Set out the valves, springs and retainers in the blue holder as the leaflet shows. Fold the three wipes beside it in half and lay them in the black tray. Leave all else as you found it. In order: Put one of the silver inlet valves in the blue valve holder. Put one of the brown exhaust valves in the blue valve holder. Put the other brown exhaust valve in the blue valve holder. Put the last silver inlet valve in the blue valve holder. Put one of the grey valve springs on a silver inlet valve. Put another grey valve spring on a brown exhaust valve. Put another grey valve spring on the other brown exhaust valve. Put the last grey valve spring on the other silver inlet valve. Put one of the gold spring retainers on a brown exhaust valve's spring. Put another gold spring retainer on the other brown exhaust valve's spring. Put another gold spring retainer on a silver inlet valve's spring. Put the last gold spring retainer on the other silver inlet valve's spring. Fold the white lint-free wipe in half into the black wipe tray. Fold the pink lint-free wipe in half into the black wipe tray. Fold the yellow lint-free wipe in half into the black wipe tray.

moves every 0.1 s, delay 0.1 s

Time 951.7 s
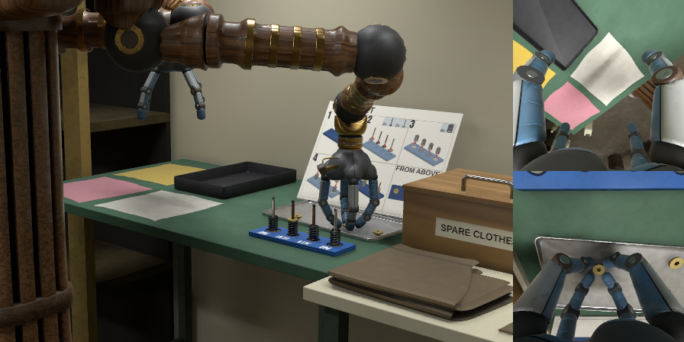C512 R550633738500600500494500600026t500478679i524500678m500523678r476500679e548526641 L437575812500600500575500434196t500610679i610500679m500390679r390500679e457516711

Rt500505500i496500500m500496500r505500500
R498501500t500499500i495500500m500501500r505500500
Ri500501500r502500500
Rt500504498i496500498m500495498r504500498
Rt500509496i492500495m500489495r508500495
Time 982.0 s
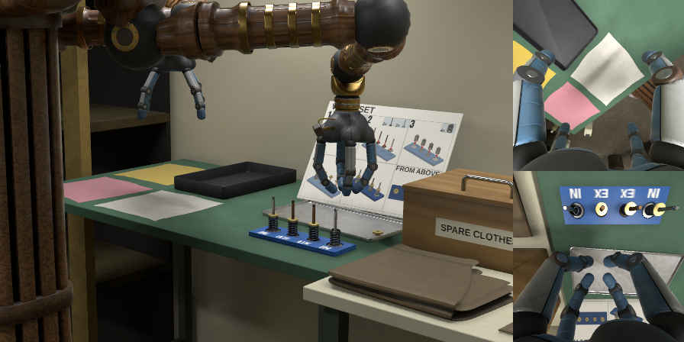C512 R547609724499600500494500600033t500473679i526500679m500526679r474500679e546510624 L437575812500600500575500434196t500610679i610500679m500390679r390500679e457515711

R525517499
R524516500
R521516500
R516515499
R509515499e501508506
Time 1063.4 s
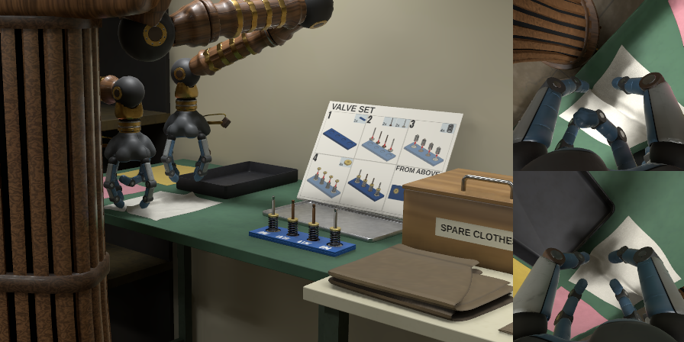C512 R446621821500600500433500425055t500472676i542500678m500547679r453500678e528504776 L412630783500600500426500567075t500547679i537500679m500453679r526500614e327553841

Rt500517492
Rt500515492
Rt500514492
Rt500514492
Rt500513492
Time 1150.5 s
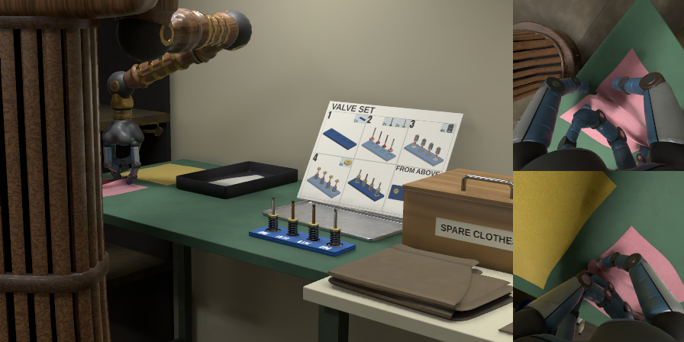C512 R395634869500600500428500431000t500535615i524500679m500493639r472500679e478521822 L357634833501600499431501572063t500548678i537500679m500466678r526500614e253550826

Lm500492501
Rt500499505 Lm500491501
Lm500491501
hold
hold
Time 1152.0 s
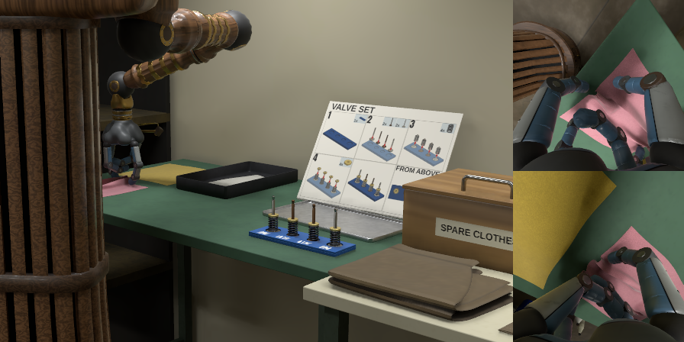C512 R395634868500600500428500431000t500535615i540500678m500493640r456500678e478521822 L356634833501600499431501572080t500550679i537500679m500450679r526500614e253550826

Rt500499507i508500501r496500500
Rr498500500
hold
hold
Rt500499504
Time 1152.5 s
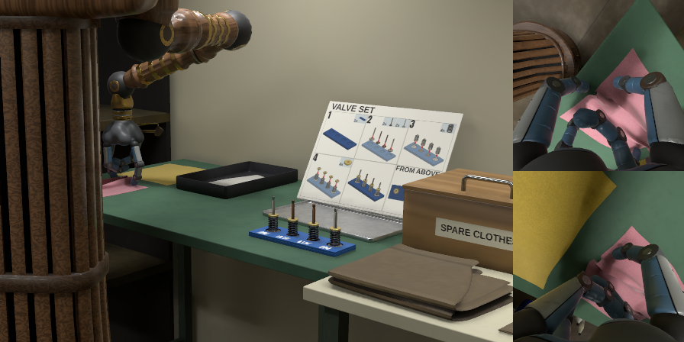C512 R395634869500600500428500431000t500535615i548500679m500493640r451500679e478521822 L356634833501600499431501572080t500550679i537500679m500450679r526500614e253550826

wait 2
R500499499501500501500t500499505 L501499499501500501500
Rt500499506 L501499499502500501500
R501499498502500501500t500499507 L501499498502500501500
R501499498502500501500 L500499498502500502500
R502499498501500502500i501501500 L501499498
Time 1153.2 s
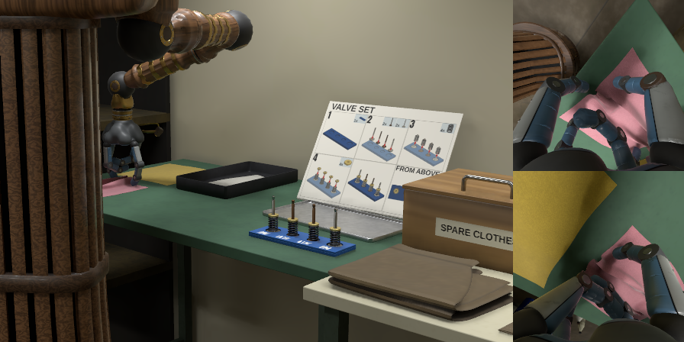C512 R394634868499600501428500431000t500535615i549499679m500493639r451500679e479521822 L357634832500600501431499572080t500550679i537500679m501450679r526500614e254550826

R503499498501500502500 L502499498501500501500
R503499497t500499504 L502499497501500501500
R502499496501500501500 L502499496501500501500
R502499496 L503499496501500501500
R503499497t500499505 L503499497
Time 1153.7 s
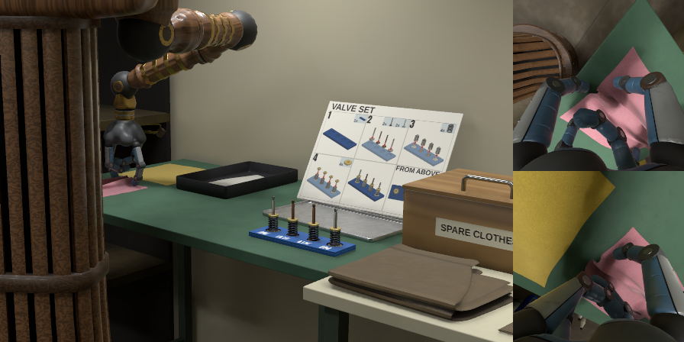C512 R395633868497600503428500431000t500535615i549500678m500493640r451500679e482521820 L357633832497600503431496572080t500550679i537500679m500450679r526500614e256549828

R503499497501500500500t500499506 L503499497
R503499496t500499507 L503499497501500501500
R503499496501500501500 L502499496
R503499497t500499507 L502499496
R502499497 L503499497501500501500
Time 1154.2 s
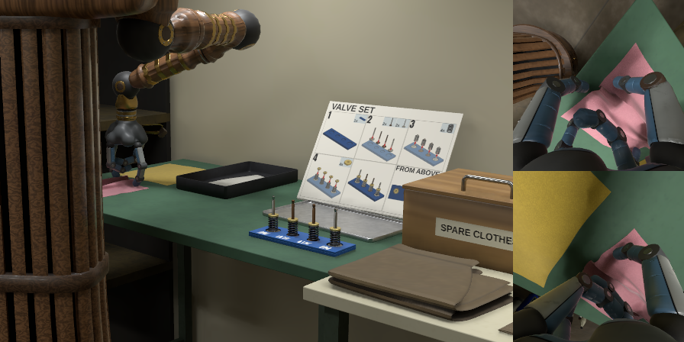C512 R397633866496600505428500431000t500535615i549500678m500493640r451500679e485520819 L359633830496600504431494572080t500550679i537500679m500450679r526500614e258550829

R502499496501500501500t500499504 L503499497
R503499496 L502499497
R503499497 L502499496
R502499497t500499505 L503499496501500501500
R502499497501500501500t500499506 L503500497
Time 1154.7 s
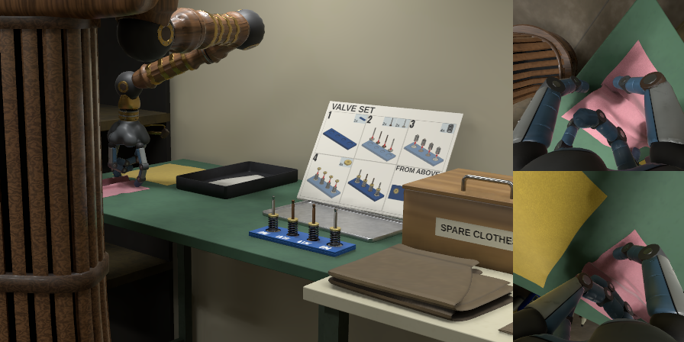C512 R398633865495600506428500431000t500535615i549500679m500493640r451500679e486520818 L360633829495600505431493572080t500550679i537500679m500450679r526500614e260550830

R503499497t500499507 L502500497
R502499496 L502499497
hold
Rt500499507
Rt500499504
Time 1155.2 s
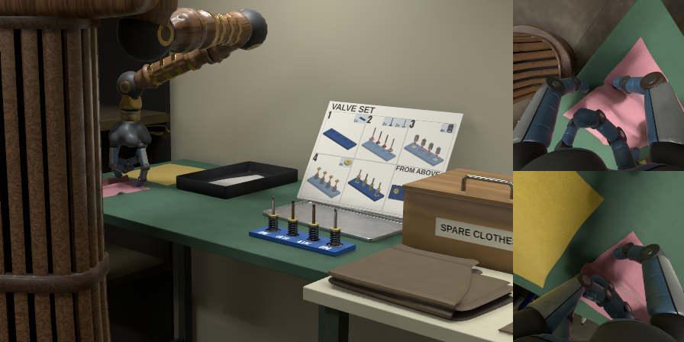C512 R399633864494600506428500431000t500535615i549500679m500493640r451500679e488520817 L361633828494600506431492572080t500550679i537500679m501450679r526500614e262550831

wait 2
Rt500499505
Rt500499506
Rt500499507
hold
Rt500499507
R501499499501500501500 L500499498501500501500
Rt500499504 L501499498502500502500
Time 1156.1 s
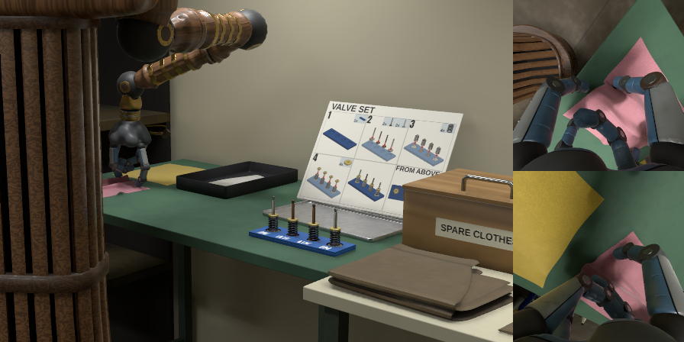C512 R399633864494600507428500431000t500535615i549500679m500494640r451500679e489520817 L361633828494600506431492572080t500550679i537500679m501450679r526500614e262550831

R501499499501500501500 L502499498502500502500
R500499498502500501500 L501499498502500502500
R501499498502500502500t500499505e504499498 L501499498
R501499497t500499506 L502499497501500501500
R502499497501500501500t500499507 L503499496501500501500
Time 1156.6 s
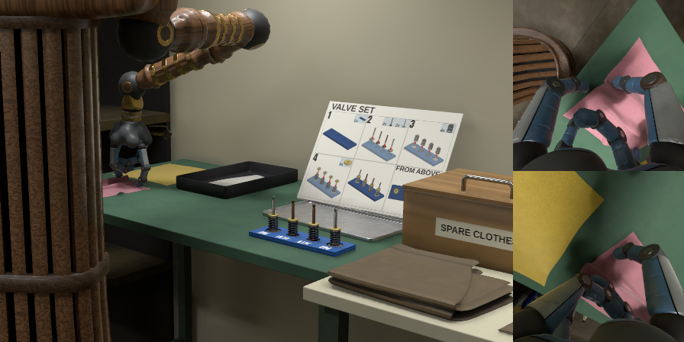C512 R399632864492599509428500431000t500535614i549500678m500493640r451500679e490520816 L361632828491599509431488572080t500550679i537500679m501451679r526500614e265549833

R502499497 L503500496501500501500
R502499497501500501500 L503499497501500501500
R502499497502500501500t500499507 L502499497501500501500m499499500
R502499497502500501500t500499504 L502499496501500501500
R502499497501500501500 L502499496501500501500
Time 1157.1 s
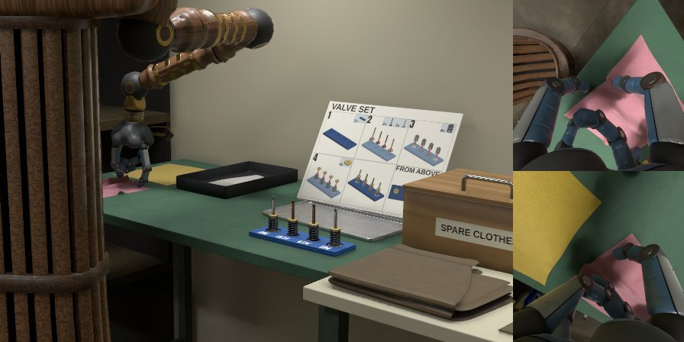C512 R400632863490599511428501431000t500535615i548500678m500494640r451500679e493519814 L363632826489599511432485571079t500550679i537500679m500451679r526500614e269550834

R502499497501500501500 L503499497501500501500
R502499497501500501500t500499505 L503499497501500501500
R502499497501500501500t500499506 L502499497501500501500
R502499497501500501500t500499507 L502499497501500501500
R502499497501500501500 L502499497
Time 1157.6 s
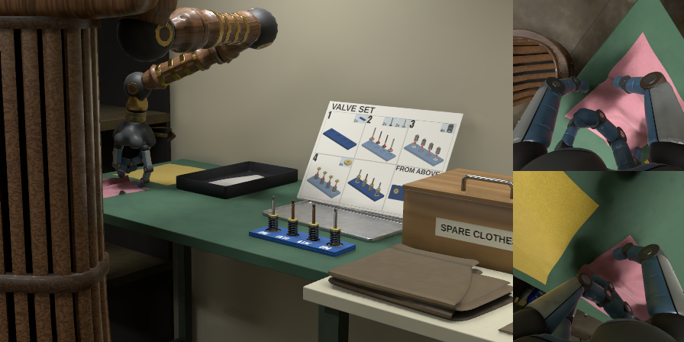C512 R401632862488598513428500431000t500535615i548500678m500493639r451500679e496519812 L364632825488598513432482571080t500550679i537500679m500451679r526500614e272550836

R502499497501500501500t500499507 L502499497501500501500
hold
Rt500499504
hold
hold
Rt500499505
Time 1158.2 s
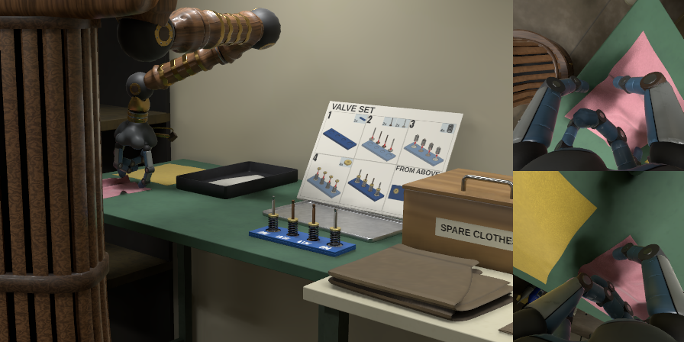C512 R402632861487598514428500431000t500535614i548500678m500493640r451500679e497519811 L364632824487598513432481571080t500550679i537500679m500451679r526500614e273550836

Rt500499506
Rt500499507
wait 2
R501499498t500499507 L501499498
R502499498t500499504 L501499497
R502499498 L501500497
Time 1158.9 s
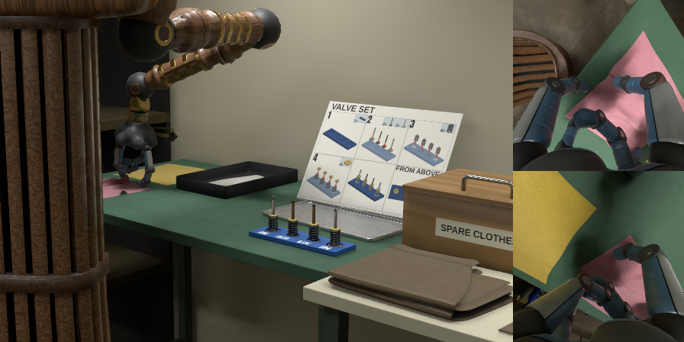C512 R402632861487598514428500431000t500535615i549500678m500494640r451500679e497519811 L365632824487598513432481571080t500550679i537500679m500451679r526500614e273550836

R502499497 L501500497
R503500497t500499505 L501500497
R503500497t500499506 L502499497
R503499497t500499507 L502499497
R503499497 L501500497
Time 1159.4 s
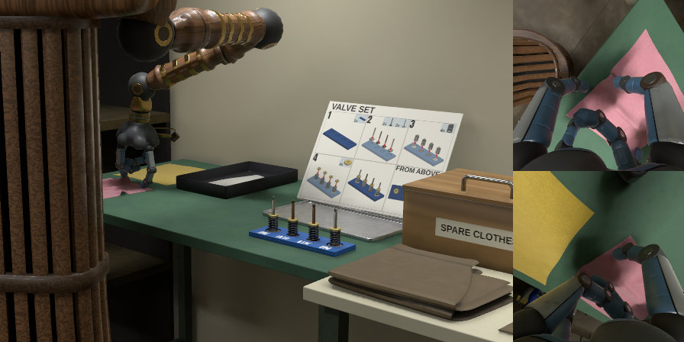C512 R404632860487598514428500431000t500535615i549501678m500493639r451500679e499519810 L366632823487598514432481571080t500550679i537500679m500451678r526500614e275550836

R502500497 L501500497
R502500497t500499507
R502499497t500499504 L501499498
R503499497 L501499497
R503500497 L502500497
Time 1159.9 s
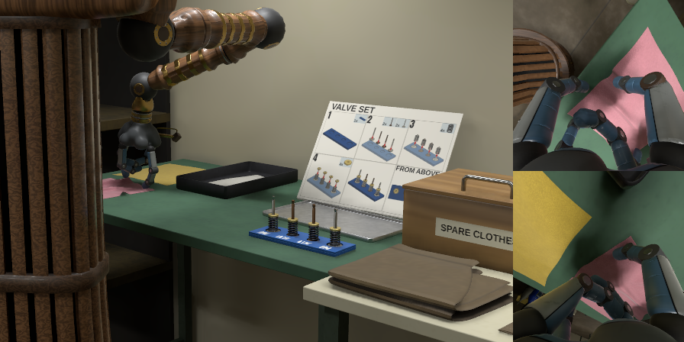C512 R405632859487598514428500431000t500535615i549500678m500493640r451500679e500519809 L366632822487598513432481571080t500550679i537500679m499451678r526500614e276551837

R503500497t500499505 L501500497
R502499498t500499506 L501499497
R502499498t500499507 L501499497
R502499497 L501500497
R503500497 L501500497
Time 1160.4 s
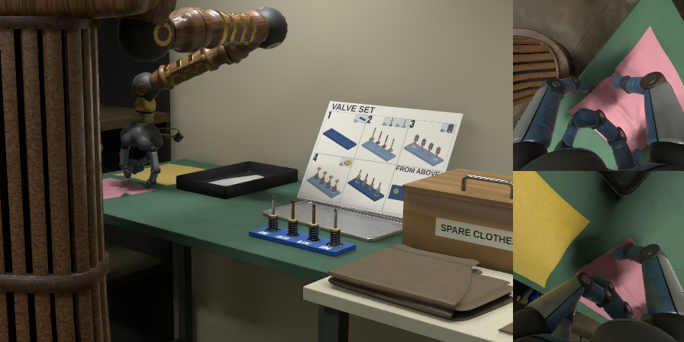C512 R407632858487598514428500431000t500535615i549500678m500493639r451500679e501519808 L367632821487598514432481571080t500550679i537500679m500451678r526500614e277551837

R503500497t500499507
Rt500499504 L501499498
hold
R500499499
Rt500499505
Rt500499506
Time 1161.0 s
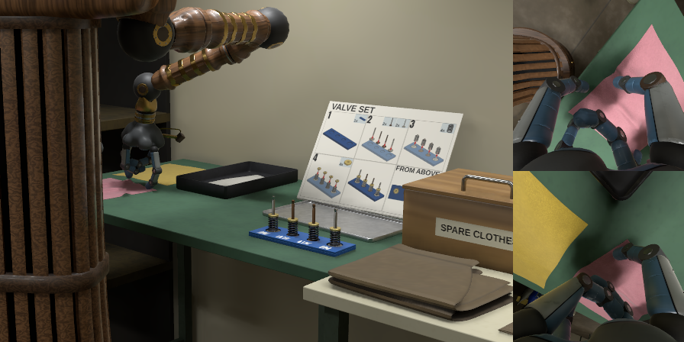C512 R408632857487598514428500431000t500535615i549501678m500493639r451500679e502519807 L368632820487598513432481571080t500550679i537500679m499451678r526500614e277552837

Rt500499507
hold
hold
R499500499t500499507
Rt500499504
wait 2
Rt500499505
Rt500499506
Rt500499507
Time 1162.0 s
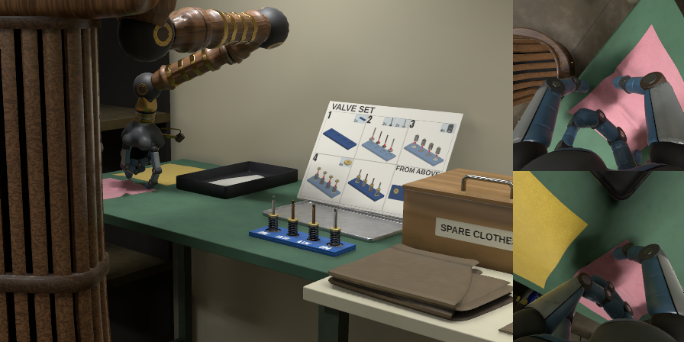C512 R408632857487598514428500431000t500535615i549500678m500493639r451500679e502519807 L368632820487598514432481571080t500550679i537500679m500451678r526500614e277552837

hold
hold
R499496499500500500500t500499507 L499496499500500499500
R498492500499500499500t500499504e494493505 L498492501499500498500e496499498
R494491503497500497500 L495491504497500497500e484491497
R490492506496500496500 L491493508496501496500e476491493
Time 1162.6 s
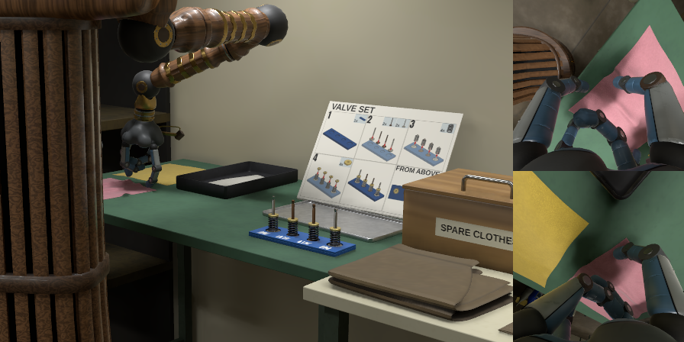C512 R407630857489599512428500431000t500535615i550500679m500493640r451500679e501517808 L367630821488599512432483571080t500550679i537500679m499451679r526500614e276551837

R486495508496500496500t500499505 L488496512496501495500
R484499509495500495500t500499506 L487499514495500495500
R484500510495501495500t500499507 L487500514495500495500
R485500509496501496500 L487500513496500496500
R488499507497500497500 L490500510497500497500
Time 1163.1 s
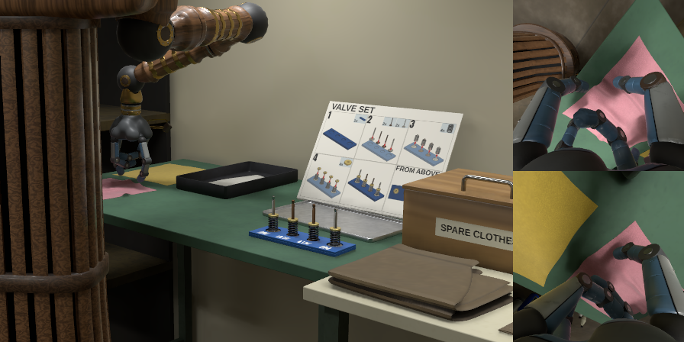C512 R400629862497600503427500432000t500535615i550500679m500493639r451500679e489516817 L361629828497600503432496573080t500550679i537500679m499451679r526500614e261549831

R492499504498500497500t500499507 L493500507498500497500
R496499502t500499505 L497499503
hold
L501499499500500500500
hold
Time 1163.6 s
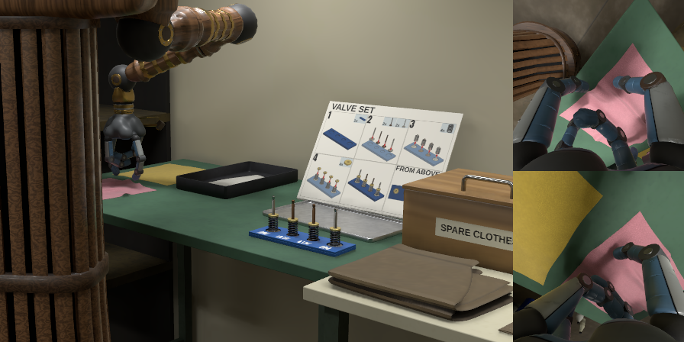C512 R396628864500600500427500432000t500535615i550500679m500493640r451500679e482517820 L359629831500600500432500573080t500550679i537500679m499451679r526500614e255549827

Rt500499506
hold
R501500499t500499507
hold
hold
R501499499t500499505
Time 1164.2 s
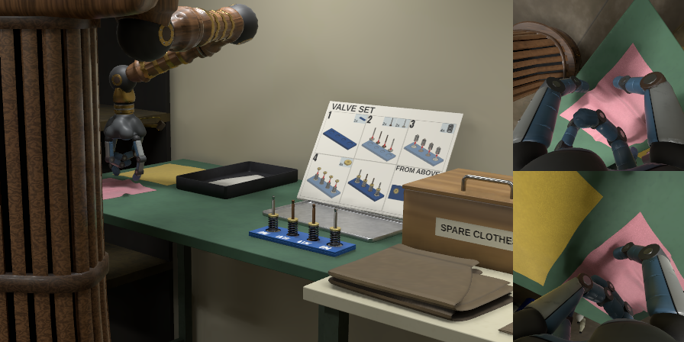C512 R397629864500600501427500432000t500535615i550500679m500494640r451500679e482517820 L359629831501600500432500573080t500550679i537500679m499451679r526500614e255549827

Rt500498504
hold
R500499499t500499505 Lt500490501m501506501
Rt500499506
Rt500499507m500494490 Lt500488500m500506501
Rt500499507 Lt500490499m500506501
Lm500507500
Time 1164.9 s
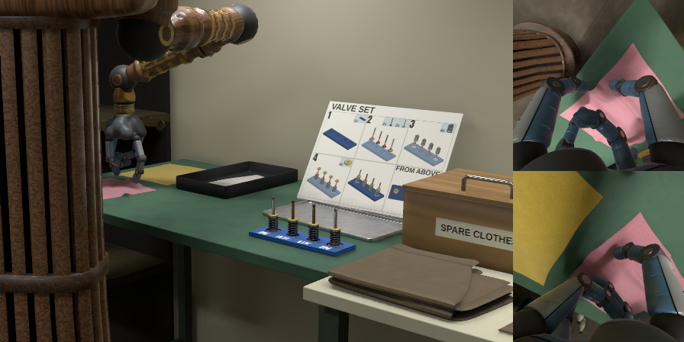C512 R397629864500600501427500432000t500535615i550500679m500493639r451500679e482517820 L359629831501600500432500573064t500540680i537500679m500456680r526500614e255549827

Lm500508499
Rt500499505m500494490 Lm500508499
Rt500499504 Lm500506499
hold
Rt500499505
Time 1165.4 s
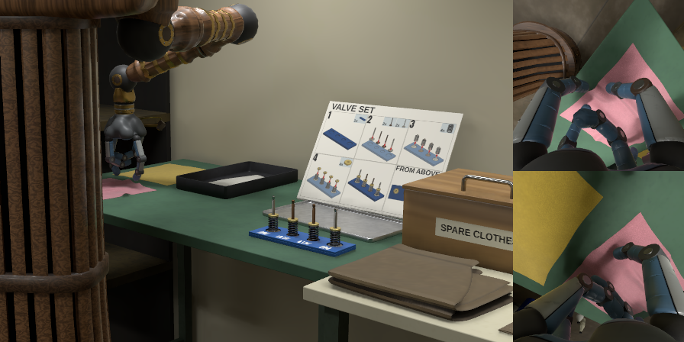C512 R397629864500600501427500432000t500535615i550500679m500493639r451500679e482517820 L359629831501600500432500573047t500533679i537500679m500467679r526500614e255549827

Rt500499506
Rm500494491
Rt500500507
Ri494500501r506500501
hold
Rt500499504i494500501m500494491r506500501
Rt500498504i493500500r507500500
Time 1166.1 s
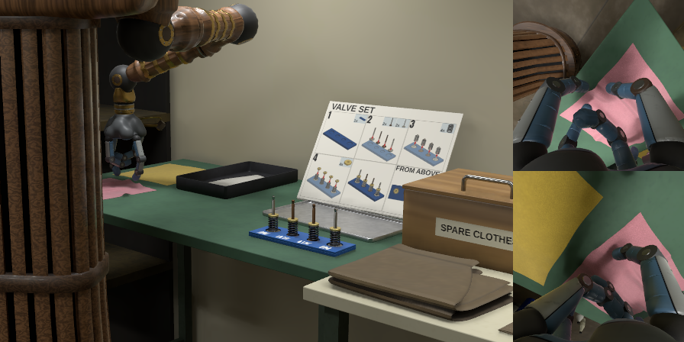C512 R397629864500600501427500432000t500535615i546500680m500493639r454500680e482517820 L359629831500600500432500573046t500533679i537500679m500467679r526500614e255549827

Ri493500500r507500500
Rt500499505i492500499r508500499
Rt500500506i492500499m500494491r508500499
Rt500500507
hold
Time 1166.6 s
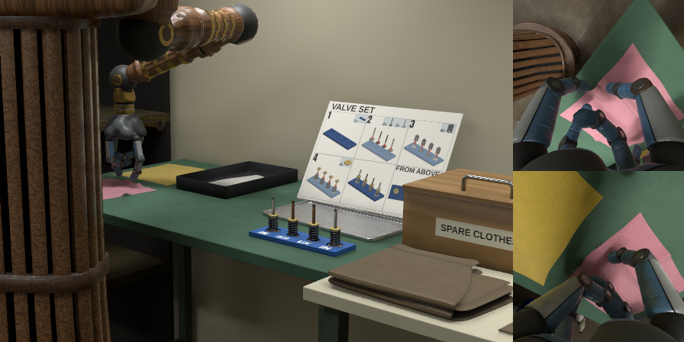C512 R397629864500600501427500432000t500535615i536500679m500493639r465500679e482517820 L359629831500600500432500573046t500533679i537500679m500467679r526500614e255549827

hold
Rt500499507
Rt500499505
Rt500499504m500494491
hold
Rt500499505
R500501499t500499506 L501501499
R501504499t500499507m500494491 L501504499
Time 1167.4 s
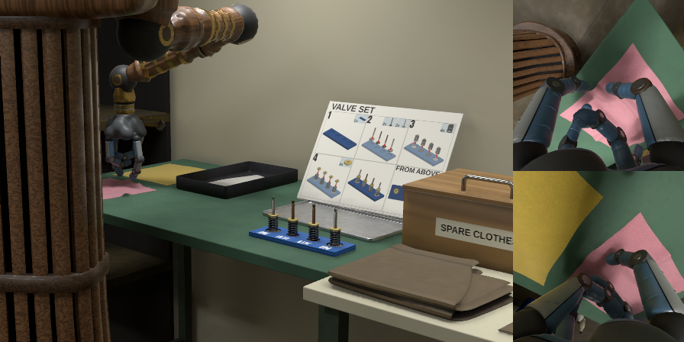C512 R397629864500600501427500432000t500535615i533500679m500493639r468500679e482517820 L359629831500600500432500573046t500533679i537500679m500467679r526500614e255549827

R501506499 L502507499
R501508499e496504502 L503508499
R501507499 L502507498
R501504499t500499504 L501504498
R500502499 L501502499
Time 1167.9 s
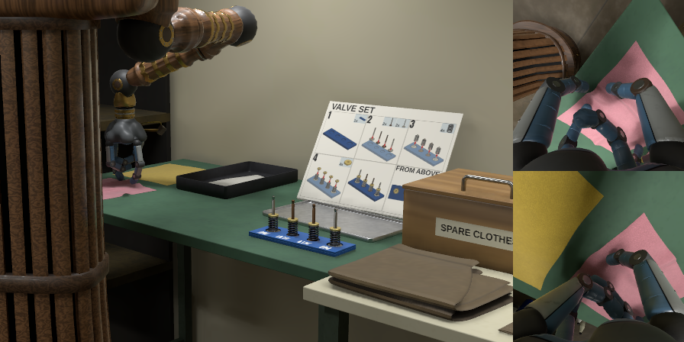C512 R397633865500600501427500432000t500535615i533500679m500493639r468500679e481518821 L359633831500600500432500573046t500533679i537500679m500467679r526500614e256551827

R500502499 L501502499
Rt500499505 L500502499
R500501499t500500506 L500502499
R500501499
Rt500500507
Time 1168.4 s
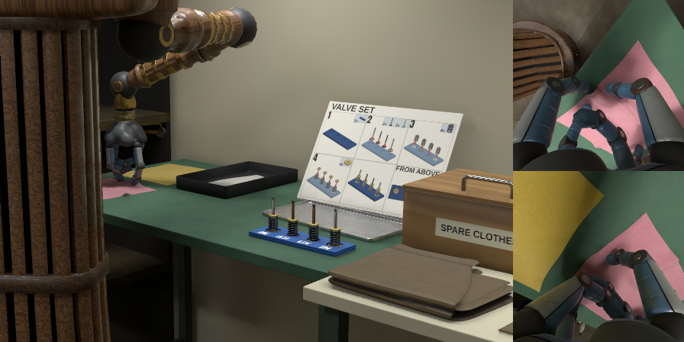C512 R397634864500600501427500432000t500535615i533500679m500492639r468500679e481519821 L359634831500600500432500573046t500532679i537500679m500467679r526500614e256552827

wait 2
Rt500499505
Rt500498504
hold
Rt500499505
Rt500500506
Rt500500507 Lt500495500m500505500
hold
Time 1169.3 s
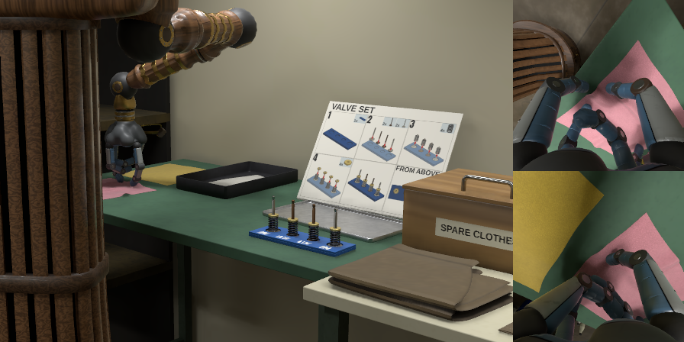C512 R397634864500600501427500432000t500535615i532500679m500493639r468500679e481519821 L360634831500600500432500573046t500532679i537500679m500467679r526500614e256552827

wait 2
Rt500499505
Rt500499504
hold
Rt500499505
Rt500499506
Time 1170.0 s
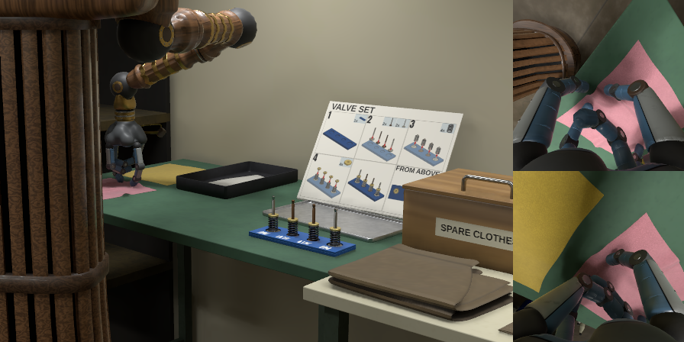C512 R397634864500600501427500432000t500535615i532500679m500493639r468500679e481519821 L360634830501600500432501573037t500528679i537500679m500471679r526500614e256552827

hold
Rt500500507
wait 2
Rt500499505i495500500r505500500
Rt500498504
hold
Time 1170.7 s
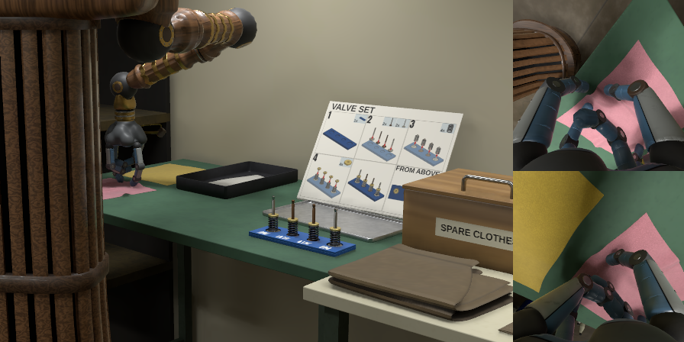C512 R397634864500600501427500432000t500535615i531500679m500493639r469500679e481519821 L360634830501600500432501573037t500528679i537500679m500471679r526500614e256552827

Rt500499505
Rt500500506
Rt500500507
hold
hold
hold
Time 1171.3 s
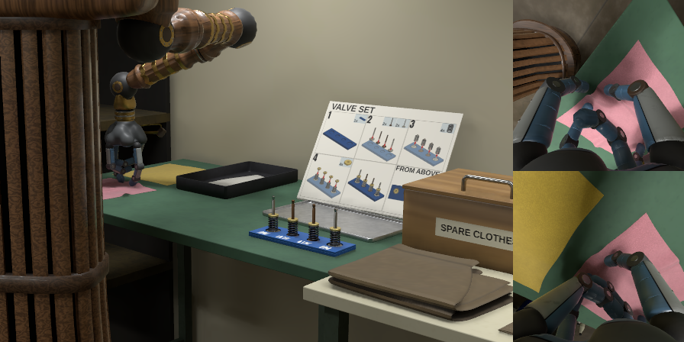C512 R397634864500600501427500432000t500535615i528500679m500493639r473500679e481519821 L360634830501600500432501573037t500528679i537500679m500471679r526500614e256552827

Rt500499505 Lt500495500m500506500
Rt500499504
Lm500507499
Rt500499505
Rt500499506
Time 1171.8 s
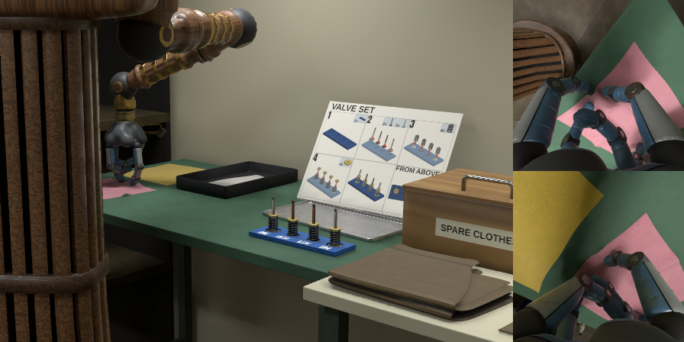C512 R397634864500600501427500432000t500535614i528500679m500493639r473500679e481519821 L360634830501600500432501573029t500523679i537500679m500475680r526500614e256552827

hold
Rt500500507
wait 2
Rt500499505
Rt500498504
hold
Rt500499505i494500500r505500500
Rt500500506
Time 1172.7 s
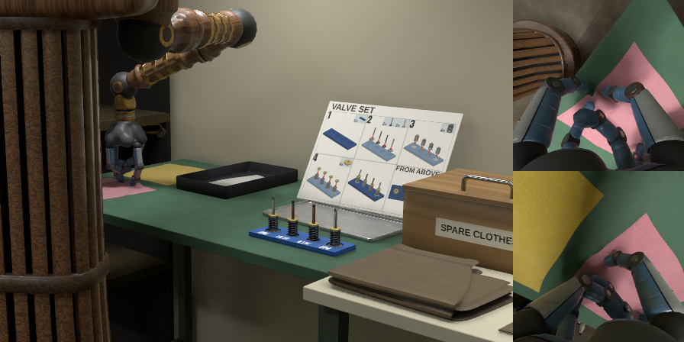C512 R397634864500600501427500432000t500534614i528500679m500493639r473500679e481519821 L360634830501600500432500573027t500523679i537500679m500476679r526500614e256552827

Rt500500507
hold
hold
hold
Rt500499505
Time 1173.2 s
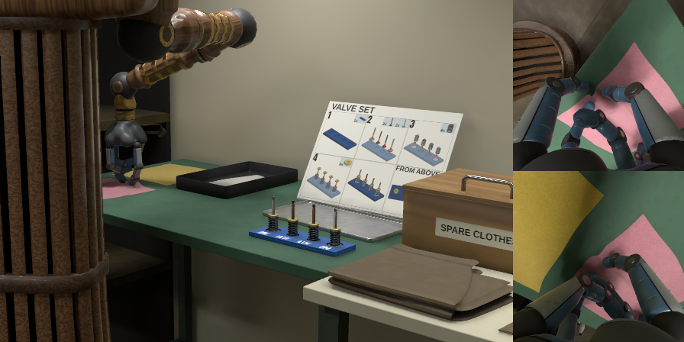C512 R397634864500600500427500432000t500535615i523500679m500493639r477500679e481519821 L360634830501600500432500573027t500523679i537500679m500477679r526500614e256552827

Rt500499504
hold
Rt500499505
Rt500499506
Rt500499507
Rt500500507
Lt500497500m500504500
hold
Rt500499505
Rt500498504
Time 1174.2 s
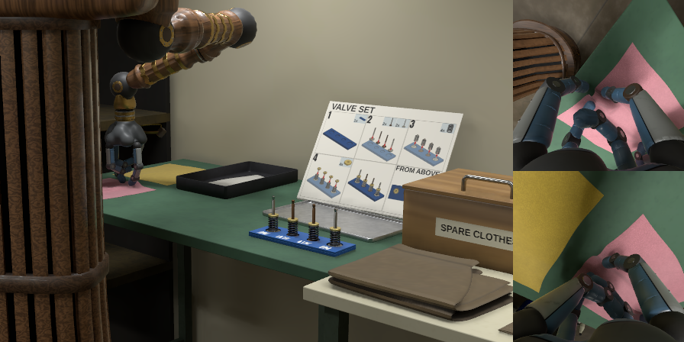C512 R397634864500600500427500432000t500535615i523500679m500493639r478500679e481519821 L360634830501600500432500573022t500520679i537500679m500478680r526500614e256552827

hold
Rt500499505
Rt500500506
Rt500500507
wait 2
Ri497500500r503500500
Rt500499505
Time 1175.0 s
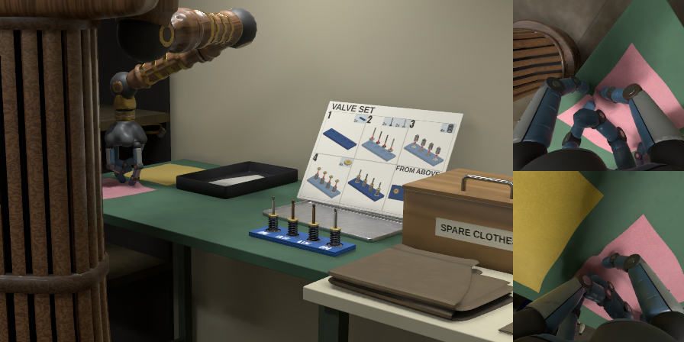C512 R397634864500600500427500432000t500535615i523500679m500493639r478500679e481519821 L360634830501600500432500573022t500520679i537500679m500478680r526500614e256552827

Rt500499504
Rr501500500
Rt500499505
Rt500499506
Rt500499507
Rt500500507
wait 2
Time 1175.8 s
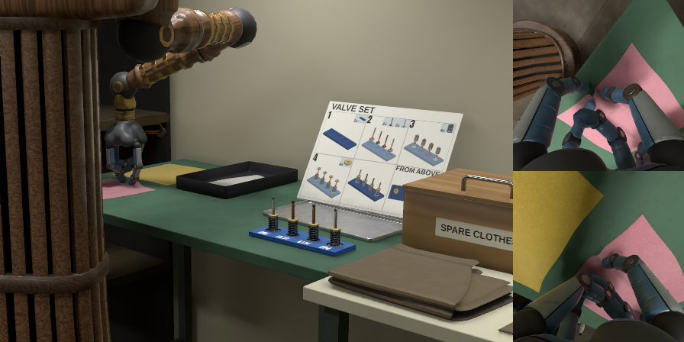C512 R397634864500600500427500432000t500535615i522500680m500493639r480500679e481519821 L360634830501600500432500573022t500520679i537500679m500479680r526500614e256552827

Rt500499505
Rt500498504
hold
R501499500t500499505
R501497501t500500506
R502496501t500500507
R502496500
hold
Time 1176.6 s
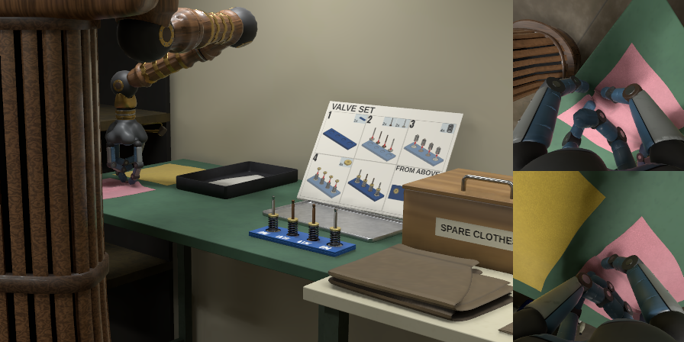C512 R398633865500600501427500432000t500535615i520500679m500493639r480500679e482519820 L360634830501600500432501573022t500520679i537500679m500479680r526500614e256552827

hold
Rt500499505
Rt500499504
Ri506500500r494500500
Rt500499505
Rt500499506i506500500r494500500
Rt500499507i506500500r494500500
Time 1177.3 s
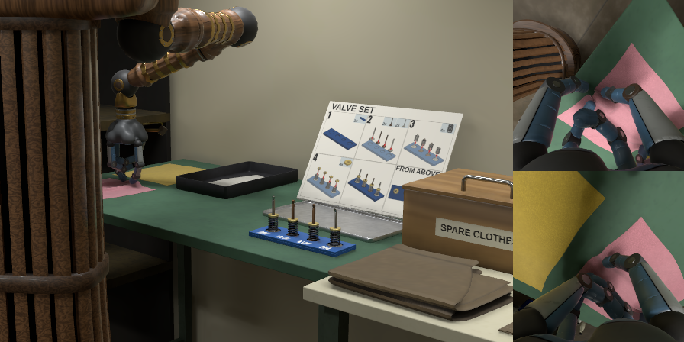C512 R398632865500600501427500432000t500535614i525500679m500493639r476500679e482519820 L360634830501600500432500573022t500520679i537500679m500479679r526500614e256552827

Rt500500507i506500500r494500500
Ri505500500r494500500
hold
Rt500499505i502500500
Rt500498504
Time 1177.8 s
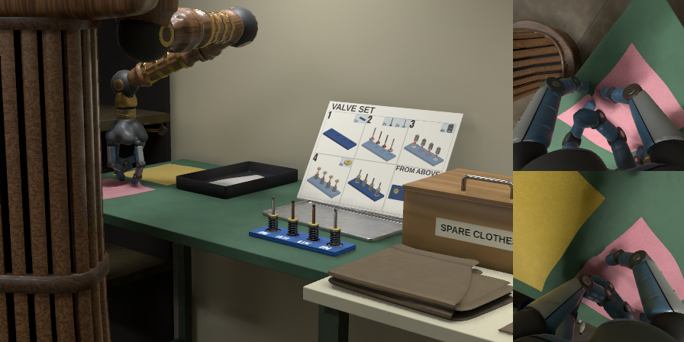C512 R398632865500600501427500432000t500535614i532500679m500493639r468500679e482519820 L360634830501600500432500573022t500520679i537500679m500479679r526500614e256552827

hold
Rt500499505
Rt500500506
Rt500500507
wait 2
R500501499
Rt500499505
R500501499t500499504
